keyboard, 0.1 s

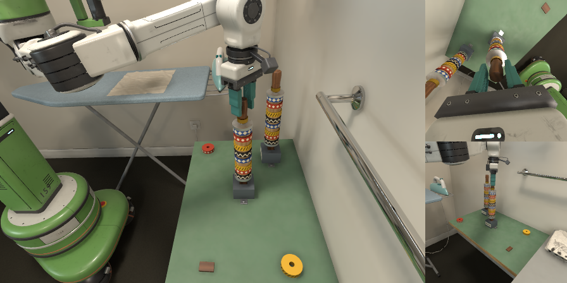R 50 306 523, 0 100 0, -73 0 -69, 38. Base. Camera 640, -6 62 78, 100 9 0

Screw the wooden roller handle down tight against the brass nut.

> a1 f1 q12
